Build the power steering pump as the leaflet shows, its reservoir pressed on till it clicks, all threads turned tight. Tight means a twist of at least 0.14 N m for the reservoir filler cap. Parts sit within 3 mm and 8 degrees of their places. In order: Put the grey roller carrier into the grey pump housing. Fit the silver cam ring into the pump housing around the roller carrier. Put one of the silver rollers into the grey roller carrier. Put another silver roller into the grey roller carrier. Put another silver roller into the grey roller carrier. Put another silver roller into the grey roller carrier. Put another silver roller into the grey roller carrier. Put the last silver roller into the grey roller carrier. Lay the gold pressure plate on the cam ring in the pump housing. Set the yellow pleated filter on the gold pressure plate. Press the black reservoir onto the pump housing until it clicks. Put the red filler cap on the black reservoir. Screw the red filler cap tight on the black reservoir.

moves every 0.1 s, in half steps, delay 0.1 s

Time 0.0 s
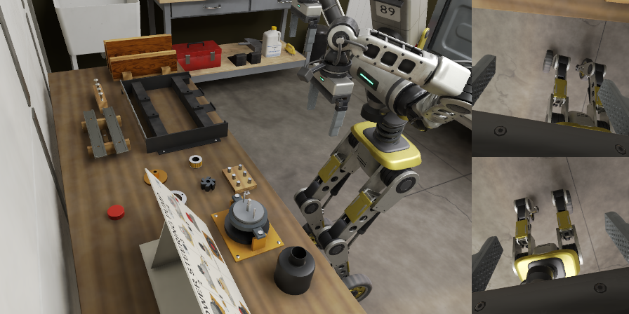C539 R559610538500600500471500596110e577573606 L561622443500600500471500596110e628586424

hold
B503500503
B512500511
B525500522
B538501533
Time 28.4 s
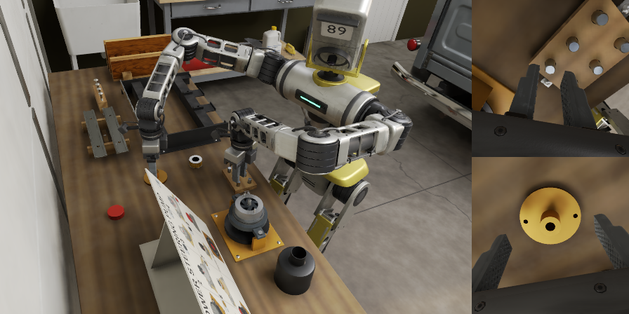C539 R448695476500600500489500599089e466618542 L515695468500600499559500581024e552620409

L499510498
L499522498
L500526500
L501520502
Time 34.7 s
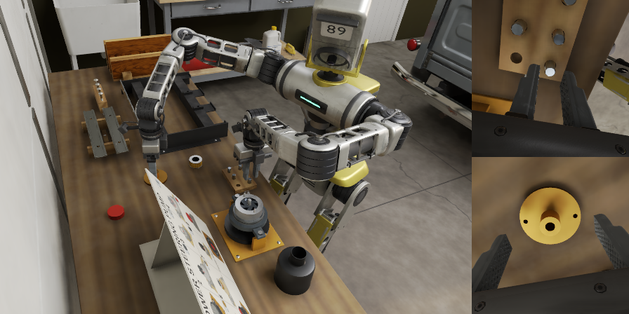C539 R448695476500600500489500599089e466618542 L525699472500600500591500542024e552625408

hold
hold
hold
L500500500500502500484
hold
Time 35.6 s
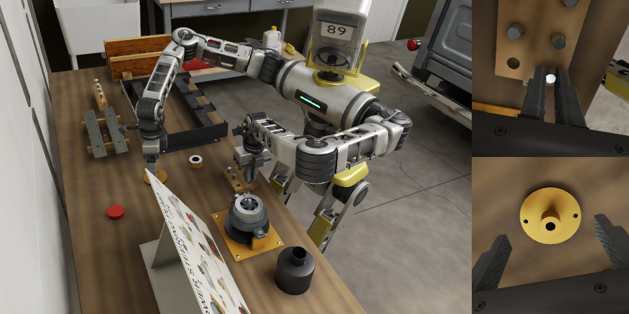C539 R448695476500600500489500599089e466618542 L525699472500600500591500542011e553624408

L498436484500500500497
L497426453
L497426426
L498432413
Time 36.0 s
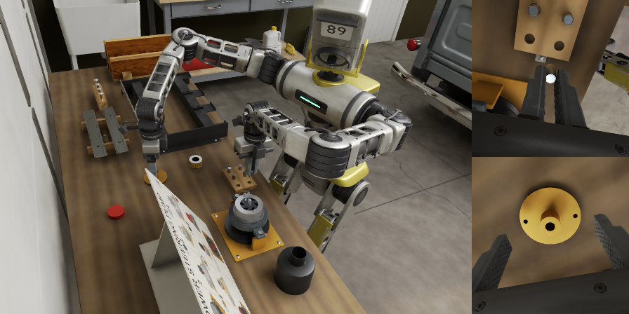C539 R448695476500600500489500599089e466618542 L524684463500600500591500542011e560617402

L497440409
L497448405
L496454400e566484461
L496460397498502501500e563486468
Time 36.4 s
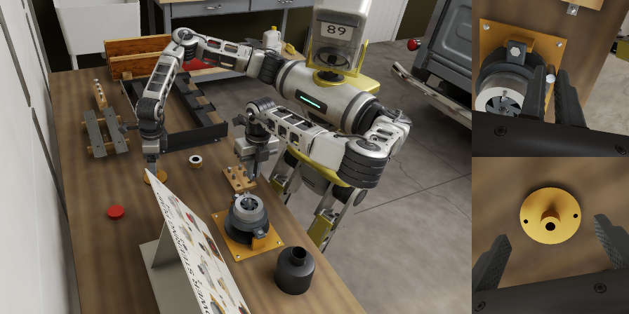C539 R448695476500600500489500599089e466618542 L523672443500600500591500542011e575613391

L496472397e558496471
L497490399
L498510421
L498530462
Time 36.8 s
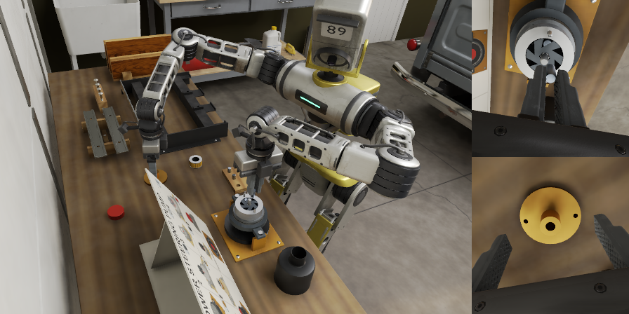C539 R448695476500600500489500599089e466618542 L523669422499600500591501541011e586615386

L498532494
L500516503
hold
hold
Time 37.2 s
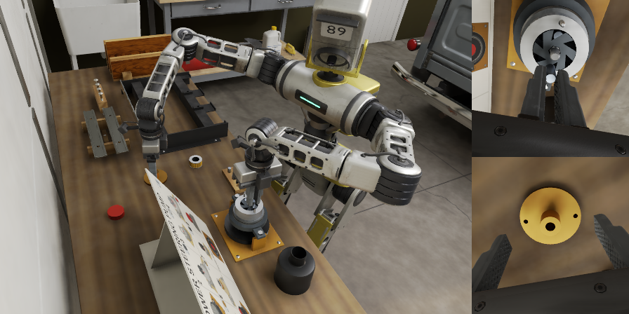C539 R448695476500600500489500599089e466618542 L523673421499600499591501541011e586617385

L500502500
L500506500502500499500
L500510500
L500510500
L500510500
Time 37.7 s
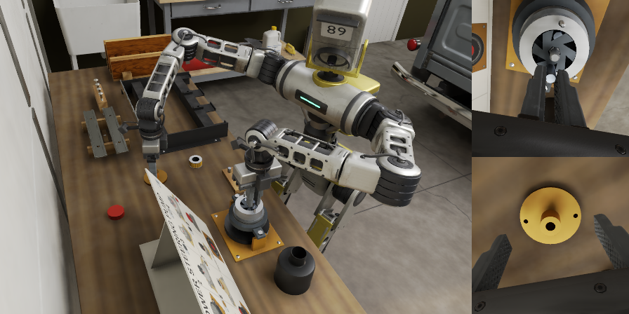C539 R448695476500600500489500599089e466618542 L523675421500600500591500541011e585618385

L500510500
L500512500
L500512500500500500497
L500510500500500500497
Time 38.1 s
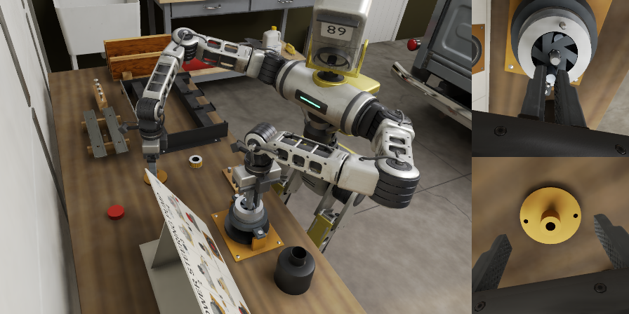C539 R448695476500600500489500599089e466618542 L523677421500600500591500541011e585619385

L500510500500500500497
L500508500500500500497
L500504500500500500497
hold
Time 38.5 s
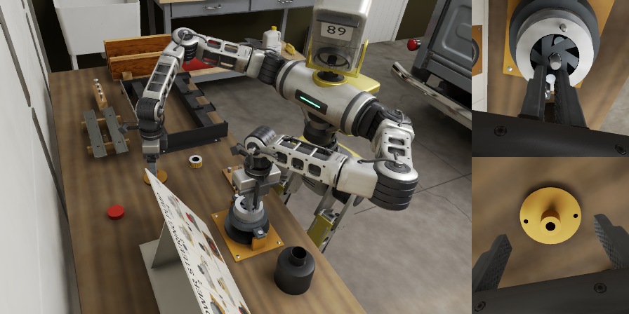C539 R448695476500600500489500599089e466618542 L523679421500600500591500541011e585620385

L500500500500500500497
L500500500500500500497
L500500500499500498513
hold
L500498500500500500500
hold
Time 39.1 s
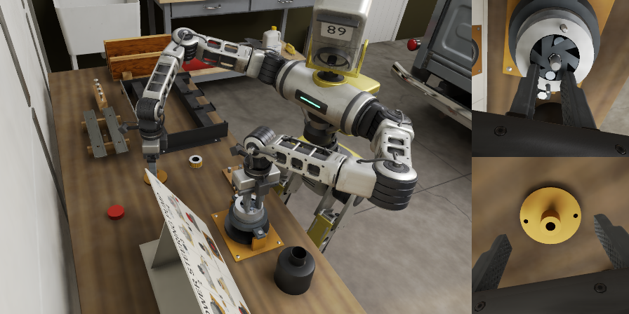C539 R448695476500600500489500599089e466618542 L523679421500600500591500541024e585620385

L500488500
L500466500
L494456523e488470511
L486464566
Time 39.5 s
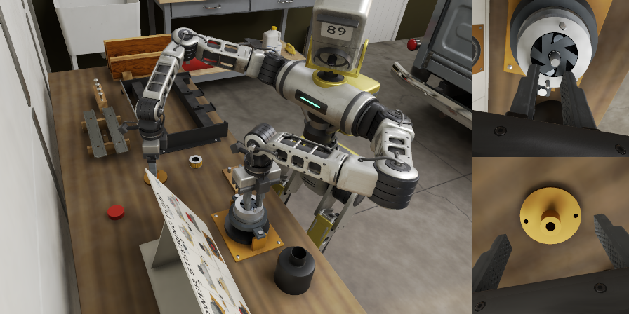C539 R448695476500600500489500599089e466618542 L523674421500600500591500541024e584616386

L480490600
L478518608
L478538608
L479550605e423512554
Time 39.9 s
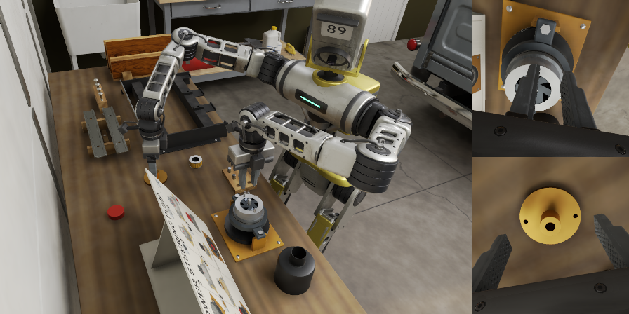C539 R448695476500600500489500599089e466618542 L518674442500600499591500541024e569615395

L478556604e425516560
L478560601e431524561
L480562597
L482566593
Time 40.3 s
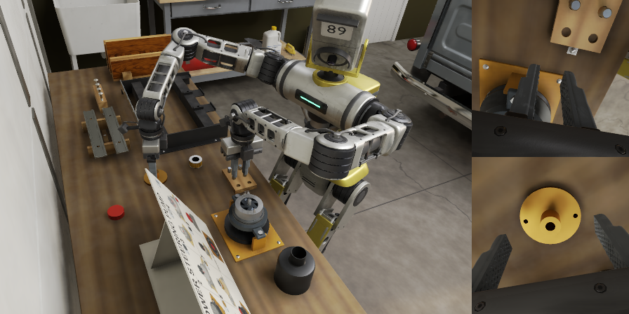C539 R448695476500600500489500599089e466618542 L513688467501600500591500541024e553620409

L487562568
L493552532
L499536506
hold
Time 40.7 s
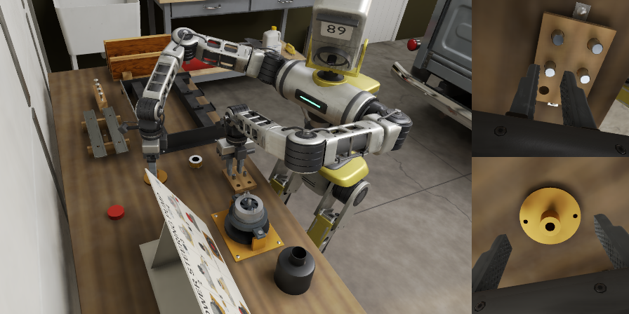C539 R448695476500600500489500599089e466618542 L511699476500600500591500541024e547627416

hold
hold
hold
L500500500500500500484
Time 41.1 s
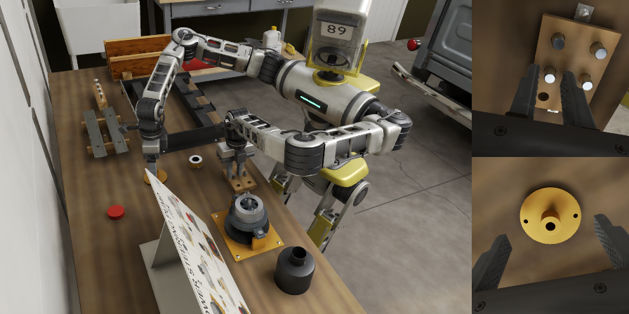C539 R448695476500600500489500599089e466618542 L512700476500600500591500541024e547627416

hold
hold
hold
L500496500500500500497
L500474500500500500497
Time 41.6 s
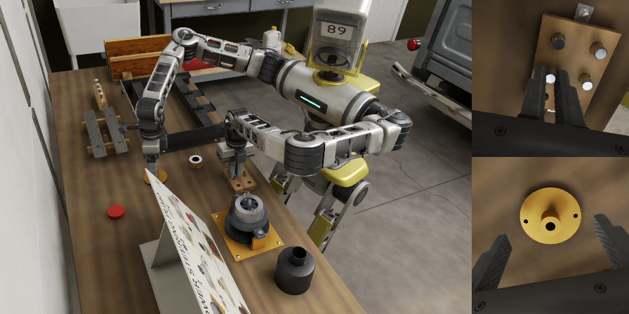C539 R448695476500600500489500599089e466618542 L512699476500600500591500541011e547627416

L501448492500504500497
L511430456500528500497e531458461
L520422420500556500497e553456436
R502500499 L525424400500568500500e569464424
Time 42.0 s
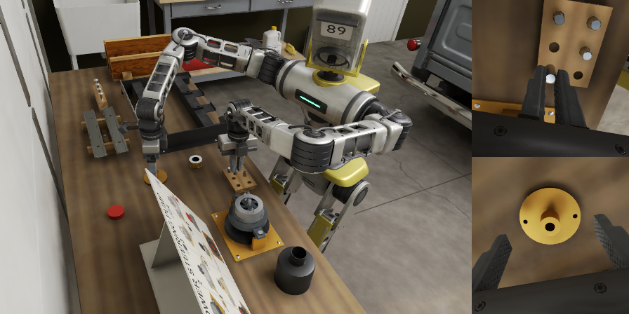C539 R448695476500600500489500599089e466618542 L514686467500600500598500521011e554620408

L527430393499570498500
L529436389499570498497
L528442387499570498497
L528460387500570500497
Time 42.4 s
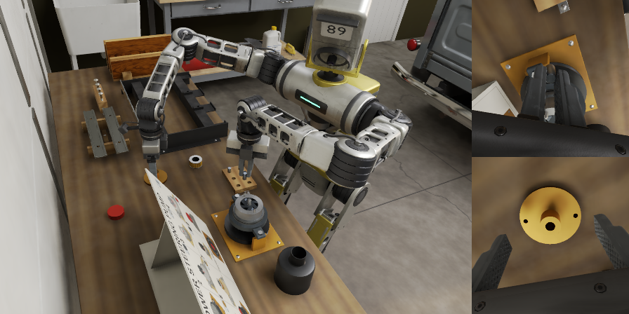C539 R448695476500600500489500599089e466618542 L520671443500600500595500470011e571616393

L527482396500566500497e577506456
L517510434499542498497
L506530477497516500497
L500526500497504500497
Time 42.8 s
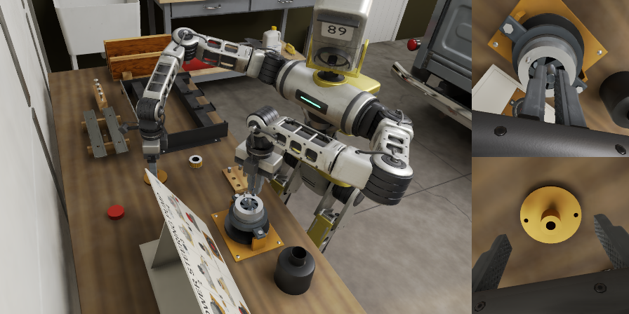C539 R448695476500600500489500599089e466618542 L523672429500600500581500441011e582619386

L500510503500500500497
L500502500500500500497
L500500500500500500497
L500500500500500500497
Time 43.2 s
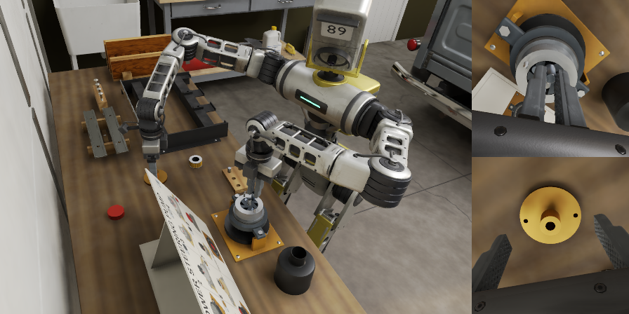C539 R448695476500600500489500599089e466618542 L524673429500600500581500441011e582619386

L498504501500498500497
L500508500500498500497
L500510500500500500497
L499510498500500500497
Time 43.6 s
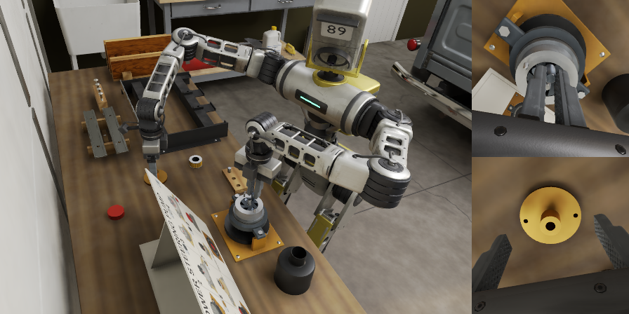C539 R448695476500600500489500599089e466618542 L523675429500600500581500441011e582620386

L500510500500500500497
L500510500
L500510500
L500510500500500500497
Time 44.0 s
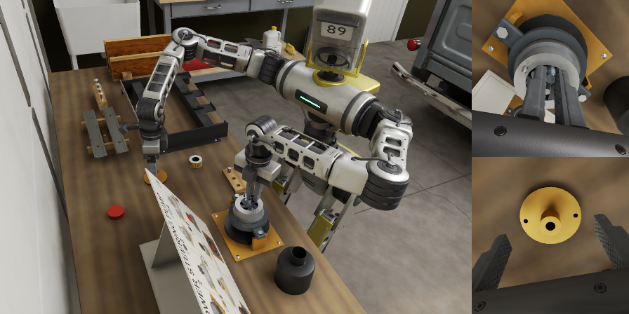C539 R448695476500600500489500599089e466618542 L523677429500600500581500442011e581621386

L500510500500500500497
L500510500500500500497
L500506500500500500497
L500502500500500500497
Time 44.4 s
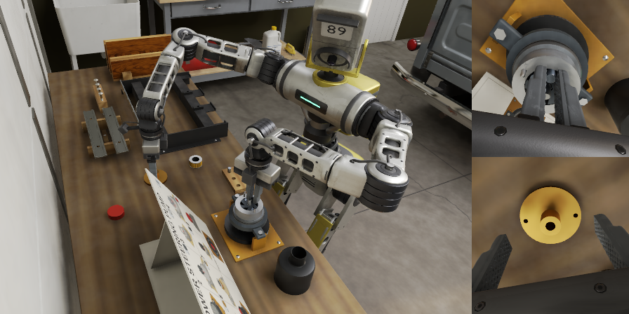C539 R448695476500600500489500599089e466618542 L523679429500600500581500442011e581622386

L500500500500500500497
L500500500500500500497
L500500500500500500513
hold
hold
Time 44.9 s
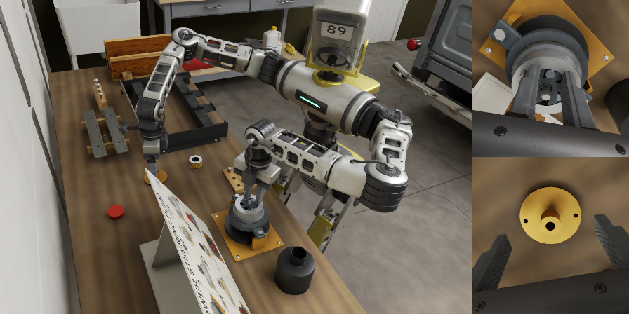C539 R448695476500600500489500599089e466618542 L523679429500600500581500442024e581622386

hold
L500496500
L500476500
L499460508
L496474554
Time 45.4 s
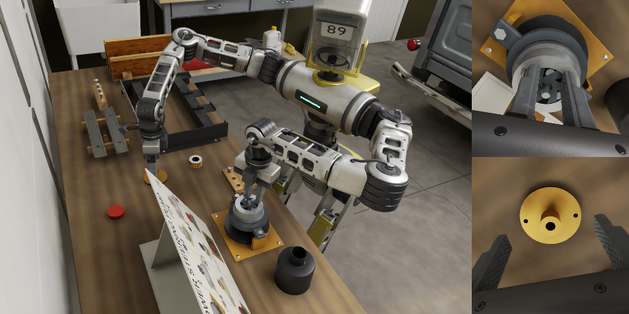C539 R448695476500600500489500599089e466618542 L523675429500600500581500442024e581620386

L494502602e436484538
L493528625
L493546625
L495558621
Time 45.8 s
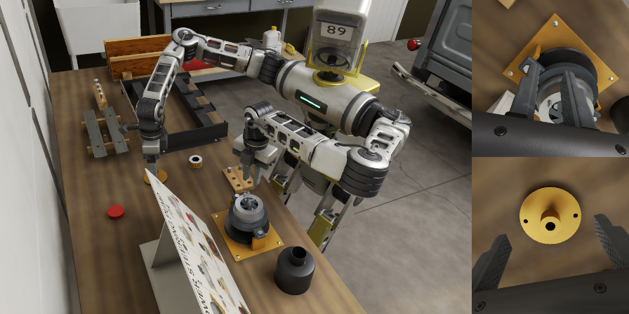C539 R448695476500600500489500599089e466618542 L522677450500600499581499441024e565620396

L494562617
L493568612
L494570599
L497560561
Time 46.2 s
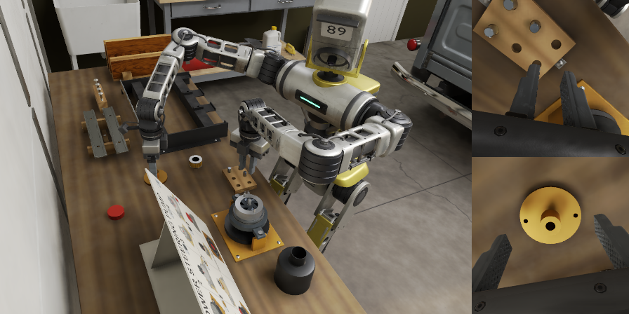C539 R448695476500600500489500599089e466618542 L521691475500600499581499441024e549627413

L499546520e489518515
L500526500
hold
L499500498
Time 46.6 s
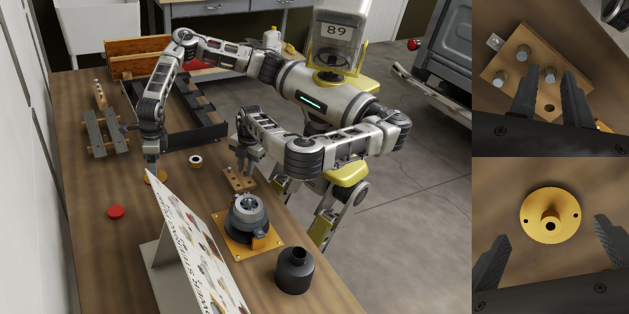C539 R448695476500600500489500599089e466618542 L521700480500600499581500442024e547630415

hold
hold
hold
L500500500500500500484
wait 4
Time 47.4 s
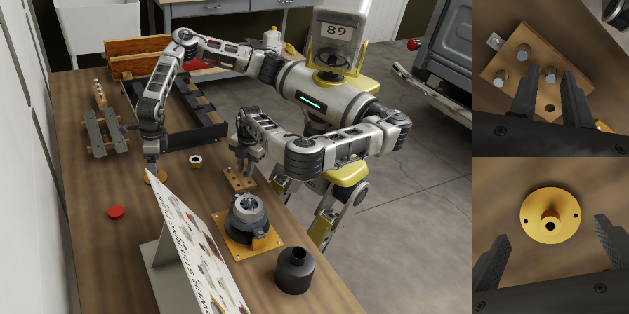C539 R448695476500600500489500599089e466618542 L521700480500600500581500442012e547630415

hold
hold
hold
L500486500500500500497
L500460500500500500497
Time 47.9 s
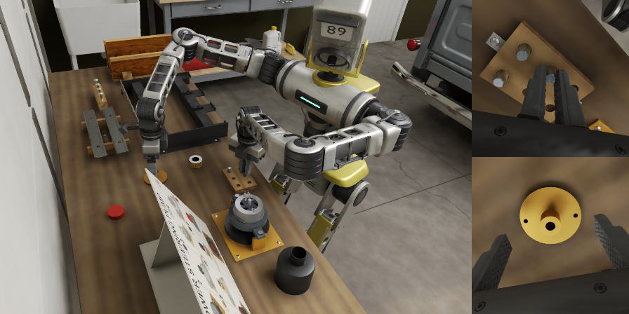C539 R448695476500600500489500599089e466618542 L521699480500600500581500442011e548629415

L498438477500500500497
L498428438500500500497
L496428407500500500497
L497430395500500500497
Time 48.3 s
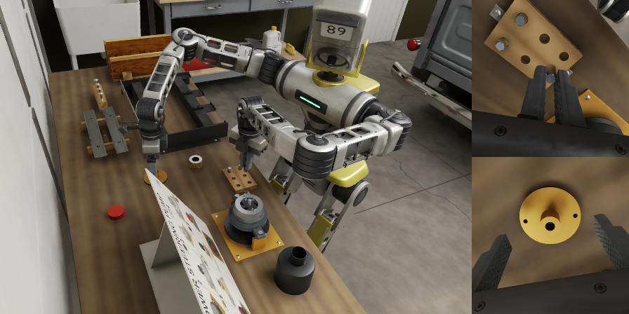C539 R448695476500600500489500599089e466618542 L520684469500600500581500442011e555622406

L496436393500502500497
L497440392500502500497e569476444
L495446389499500498497e567476453
L495452386499500498497
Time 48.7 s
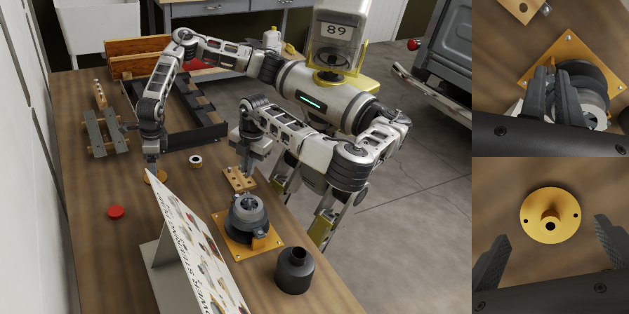C539 R448695476500600500489500599089e466618542 L519671445500600500581500441011e570617393

L495470386500500500497
L496496390498500501497
L497522416497500500497
L497536461499500498497
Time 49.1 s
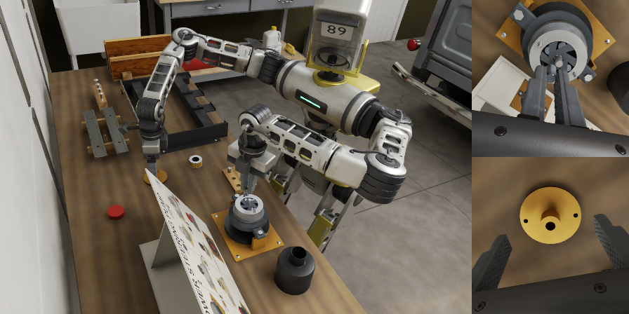C539 R448695476500600500489500599089e466618542 L518669423500600500581500441011e581619387

L497532492500500500497
L500516500498500501497
L501504502
hold
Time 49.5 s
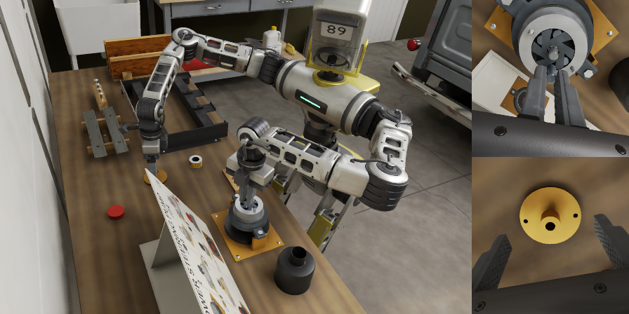C539 R448695476500600500489500599089e466618542 L518673421500600499581500441011e581621386

L498500501500500500497
L500502500500500500497
L498506501502502499497
L498510501502502499497
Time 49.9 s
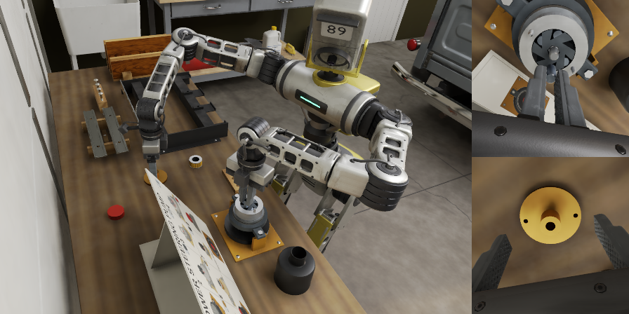C539 R448695476500600500489500599089e466618542 L518674422500600500580500440011e581622386

L498512501500500500497
L500510500500500500497
L500510500500500500497
L500510500500500500497e500500500
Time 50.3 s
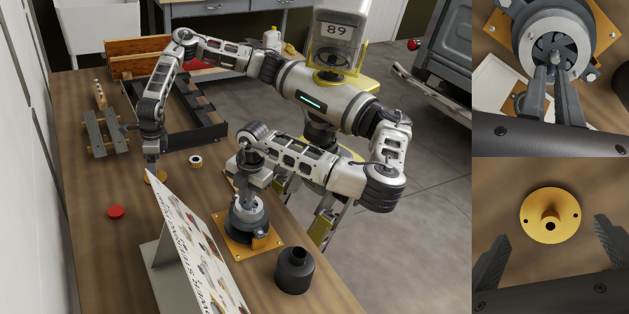C539 R448695476500600500489500599089e466618542 L518676422500600500580500440011e580623386

L502510499500500500497e500500500
L502510499500500500497e502502499
L500510500500500500497e500502500
L500508500500500500497
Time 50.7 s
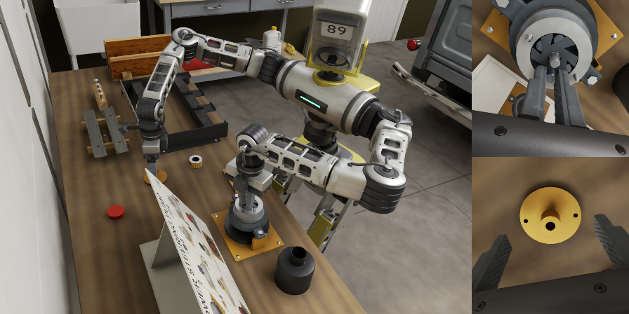C539 R448695476500600500489500599089e466618542 L518678422500600500580500440011e581623386

L500502500500500500497
L500500500500500500497
L500500500500500500497
L500500500500500500497
L500500500500500500513
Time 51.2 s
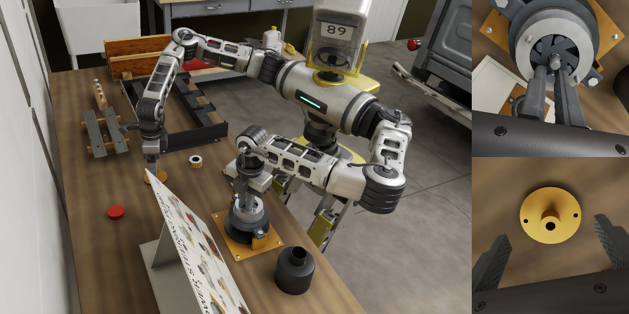C539 R448695476500600500489500599089e466618542 L518679422500600500580500440011e581623386

hold
hold
hold
L501488502
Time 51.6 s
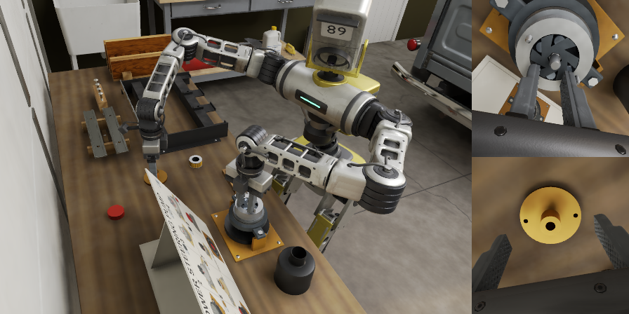C539 R448695476500600500489500599089e466618542 L518679422500600500580500440024e581623386

L501466502
L495456528500490500500
L486464574500474500500
L481488611500462500500e434478542
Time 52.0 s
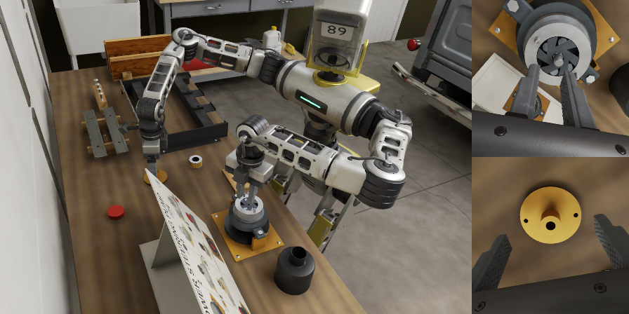C539 R448695476500600500489500599089e466618542 L517671429500600500585500448024e577620389

L479516623500458500500e425488550
L481538623500458500500e423502557
R500500500 L482550620500458500500e423512564
L480556617503458500500e428520568
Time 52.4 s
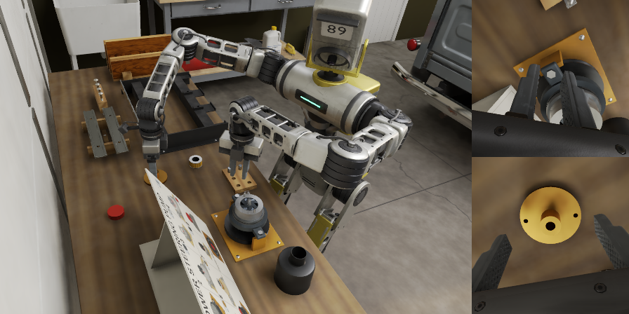C539 R448695476500600500489500599089e466618542 L513678455500600499597499476024e560619401

L480558614503458500500
L482562610500458500500
L483566608500458500500
L486564581501466502500
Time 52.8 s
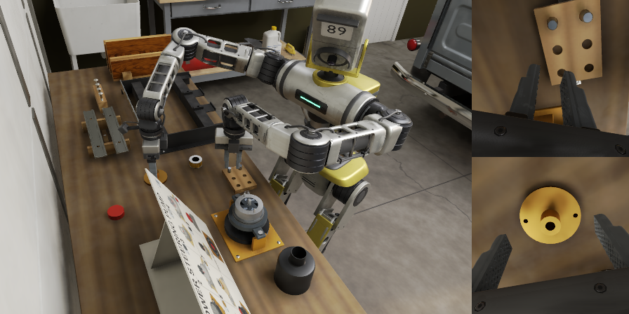C539 R448695476500600500489500599089e466618542 L509691480501600500600499507024e546626419

L494554536
L499536506
hold
hold
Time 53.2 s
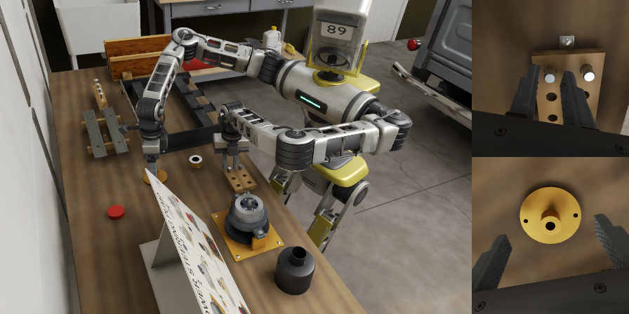C539 R448695476500600500489500599089e466618542 L508700485500600500599500515024e543630423

L499500498
hold
L500500500500500500485
hold
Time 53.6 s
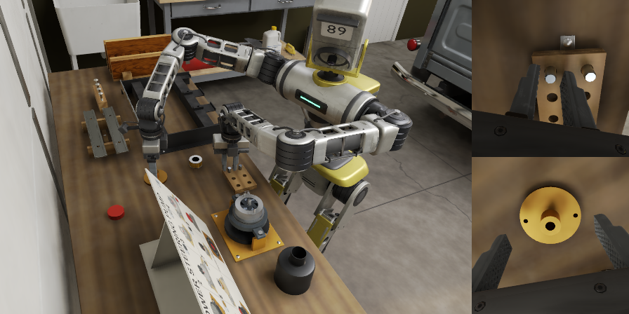C539 R448695476500600500489500599089e466618542 L508700484500600500599500514012e543630423

hold
L500500500500500500496
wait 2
L500486500
L500460500e502474499
